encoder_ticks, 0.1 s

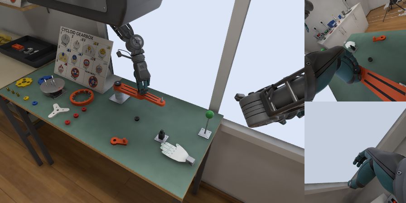R joints 21 89 -104 119 -48 -86 151, 253 -519 1102, 47 -32 -82, 68 -46 57, 55, tips 15 12 124, 24 82 125, 6 81 125, -10 41 66. L joints 59 29 -125 84 -61 28 83, 281 91 922, 0 1 -100, 55 84 0, 31, tips 17 -24 124, 23 -70 125, 7 -69 125, -10 -41 58. Torso joints 683. Base. Camera -370 -406 1555, 63 41 -66, 55 -84 0
2284,3060,864,3406,1505,1075,3769,55,15,12,124,24,82,125,6,81,125,-10,41,66,2722,2377,621,3003,1353,2366,2996,31,17,-24,124,23,-70,125,7,-69,125,-10,-41,58,683,0,0,2048

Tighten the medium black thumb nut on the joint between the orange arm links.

2285,3060,865,3406,1505,1075,3769,54,15,12,124,24,81,125,6,81,125,-10,41,66,2763,2397,523,3081,1356,2108,3231,32,16,-23,124,24,-70,125,7,-69,125,-10,-40,64,683,0,0,2048
